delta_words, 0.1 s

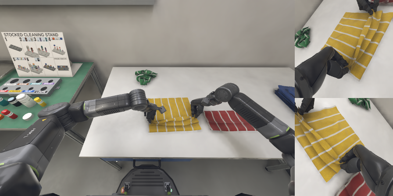R 279 545 329, 0 94 -34, -46 30 83, 0, tips 12 38 125, 21 50 126, 5 45 110, -12 50 118, -26 53 107. L 23 546 303, -1 96 -27, -47 -24 -85, 0, tips 15 -30 124, 21 -45 124, 4 -46 125, -12 -47 121, -28 -49 109. Base. Head 0 47. Camera 1374, 0 76 65, 100 0 0

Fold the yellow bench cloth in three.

R right 1 down 1 away 3 tipaway 0t504510497i500492498m501498499r500500500l500500500 L down 1 away 3 tipaway 0 close 1t501492498i500502499m500501499l500500500 B500500500
